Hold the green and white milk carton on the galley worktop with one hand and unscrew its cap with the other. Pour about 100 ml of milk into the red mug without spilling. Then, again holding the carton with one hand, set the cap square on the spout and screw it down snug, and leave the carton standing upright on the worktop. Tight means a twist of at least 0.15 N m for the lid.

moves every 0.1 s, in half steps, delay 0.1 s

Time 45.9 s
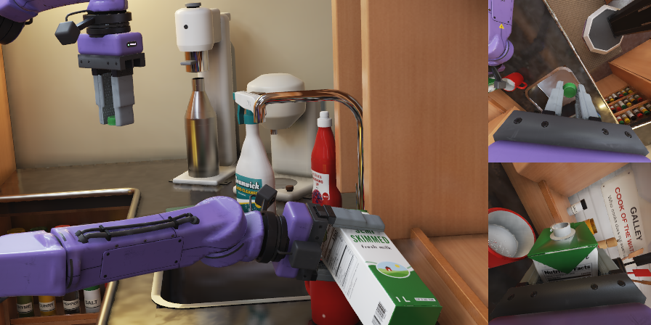C513 R539596517595523520527406480072e414578465 L450554548500600500425500566026e391514607

hold
hold
hold
hold
hold
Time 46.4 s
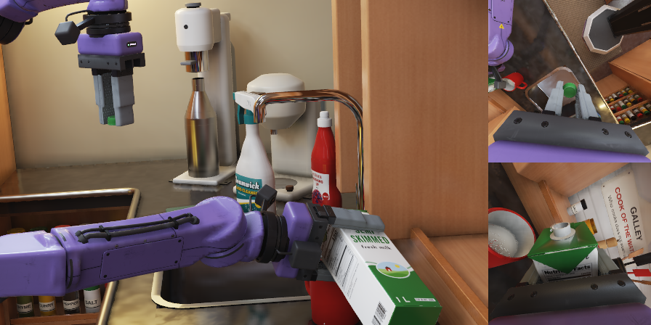C513 R539597517595523520527406480072e414578465 L450554548500600500425500566026e391514607

hold
hold
hold
hold
hold
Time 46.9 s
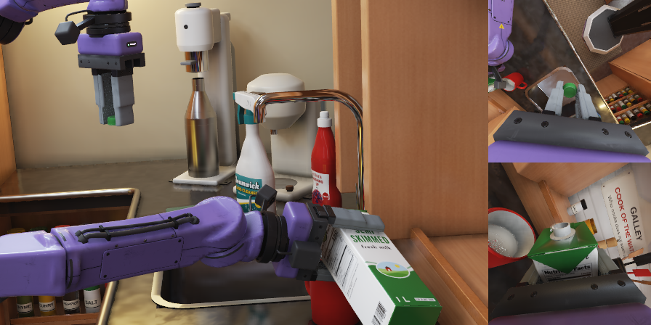C513 R539597517595523520527406480072e414578465 L450554548500600500425500566026e391514607

hold
hold
hold
hold
hold
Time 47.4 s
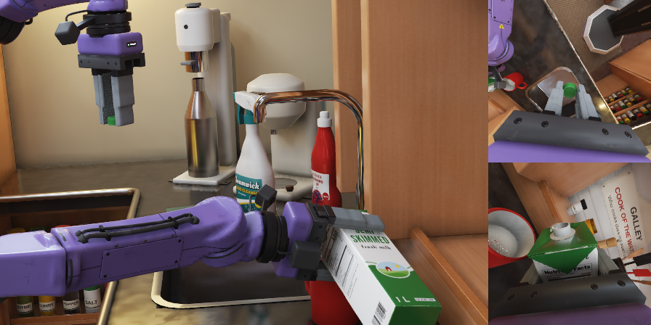C513 R539596517595523520527406480072e414578465 L450554548500600500425500566026e391514607

R496486501502500499500
R495474504508500501500
R488456508518498506500
R479444512525496511500
R456446519529490515500
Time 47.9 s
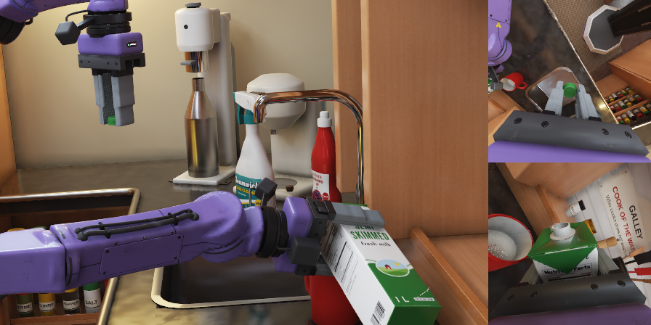C513 R539595517595523521528407476072e414577464 L450554548500600500425500566026e391514607

R434458527530486519500
R412474532528480521500
R400484537529476522500
R393488541529474522500e454484442
R391490542528472524500
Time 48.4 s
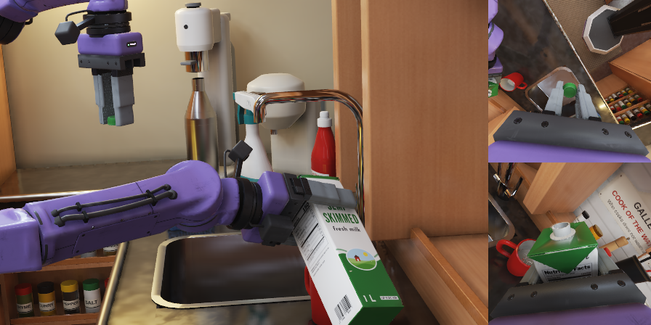C513 R527586522588530537545422457072e408570455 L450554548500600500425500566026e391514607

R389490542528472524500
R389488542528472524500
R387490543528472524500
R387488540528472524500
R387488540531472524500
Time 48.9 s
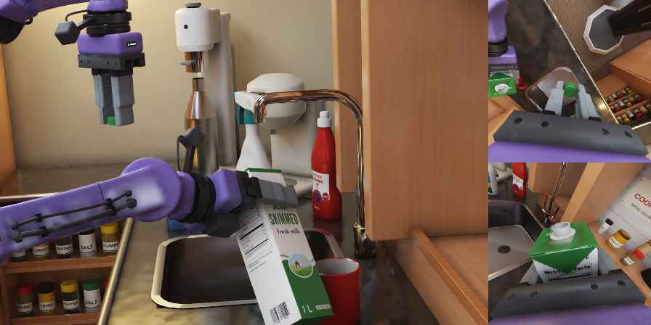C513 R507585529574534557564441451072e399568445 L450554548500600500425500566026e391514607

R387490540531474524500
R387490540531474524500
R387492540531474524500
R387494540531472524500
R388496537531472524500 L497504500
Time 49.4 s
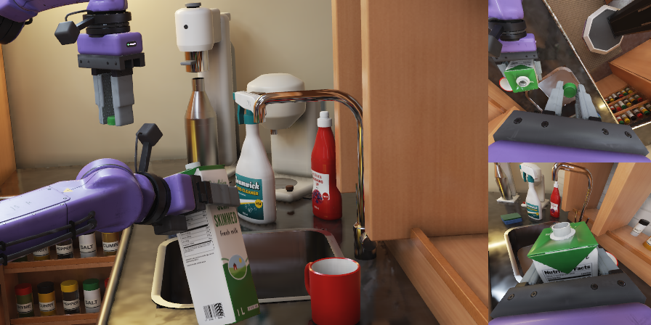C513 R482583538554530579583468455072e390571438 L450554548500600500425500566026e391514607

R389500536529474525500 L502512490
R395504534528476524500 L507524481
R411512528525480521500 L516542466
R433518520519484516500 L519558458
R461522512511490509500 L518566459e524534469
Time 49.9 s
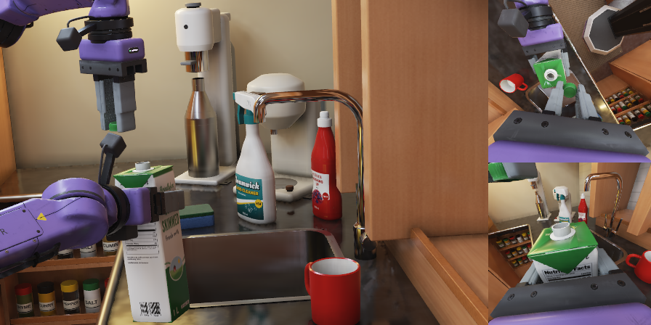C513 R461583545535519592594492466072e383576435 L451556546500600500425500566026e393516605

R481522506 L514568470
R491516502 L506558485
L500544494
R496504501501498502500 L497526500
hold
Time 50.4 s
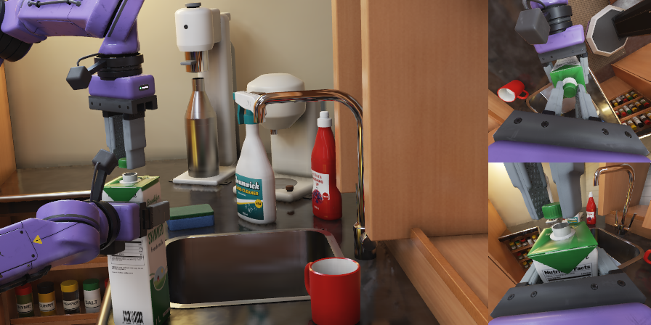C513 R457587547530516594595498470072e382578434 L454568540500600500425500566026e396521601

L498506501
R498502501501500502500
hold
hold
hold
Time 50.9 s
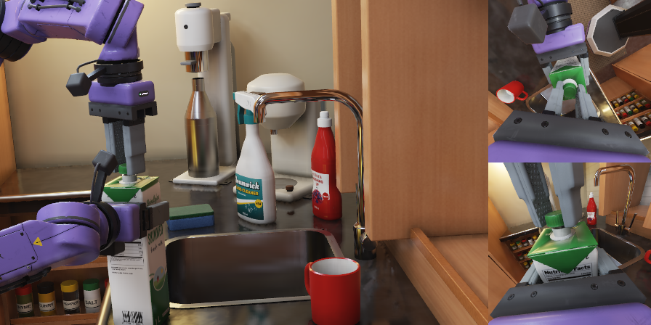C513 R456587547530515594595498470072e382579434 L454570540500600500425500566026e396521601

hold
hold
L501502502
hold
hold
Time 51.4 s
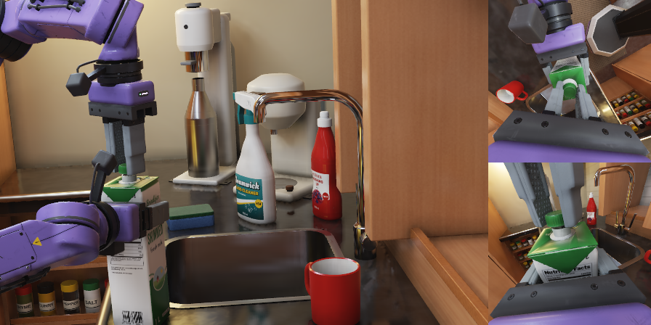C513 R456587547530515594595498470072e381579434 L454570540500600500425500566026e396521601

hold
hold
L498504501
L500508503
L500512503
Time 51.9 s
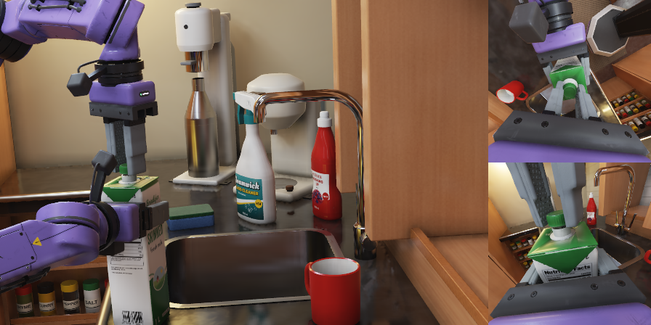C513 R456587547530515594595498470072e381579434 L454570540500600500425500566026e397521601

L500514503
L498514501
L498512501
hold
hold
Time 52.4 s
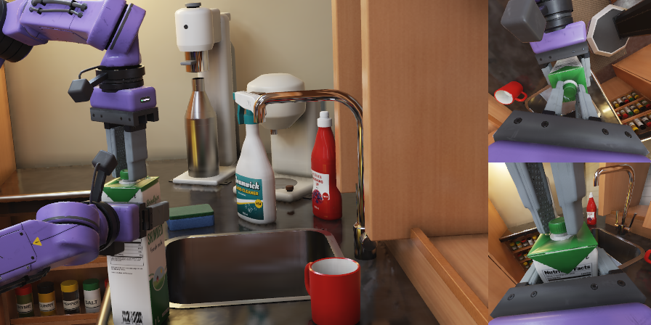C513 R456587547530515594595499470072e381579434 L454572540500600500425500566026e397521602

hold
hold
L501506502501528502500
L498506501501558502500
L500506503500596500500e522516513
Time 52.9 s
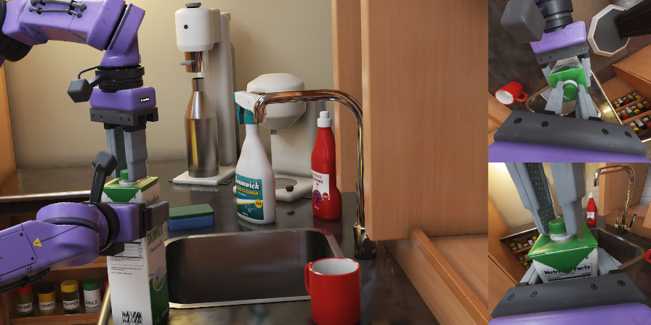C513 R456587547530515594595498470072e381579434 L454572540500600500426500567026e397521602

L500506503500620500500
L500506503501634502500e528528521
L500506503501640502500
L498506501501642502500
L498506501501642502500e527534514
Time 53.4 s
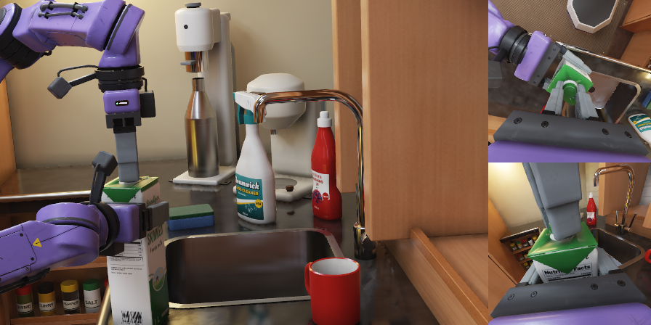C513 R456587547530515594595499470072e381579434 L454573540501600500496500600026e401525605

L498506501501644502500
L500506503501644502500
L500506503501644502500e522538508
L500506503501642502500
L500506503500642500500e524542506
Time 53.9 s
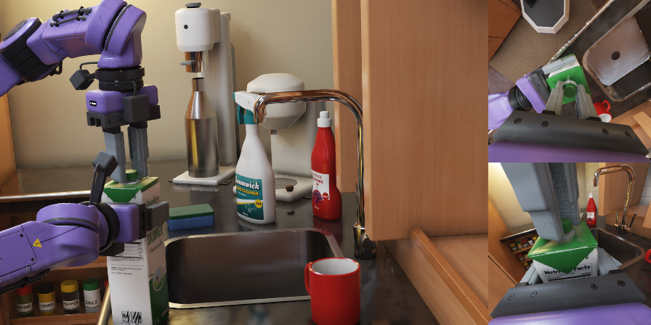C513 R456587547530515594595499470072e381579434 L454573540500600500582500557026e406531608

L500506503500642500500
L500506503500642500500e521544500
L500506503501644502500
L498506501501644502500
L498506501501644502500e514544491
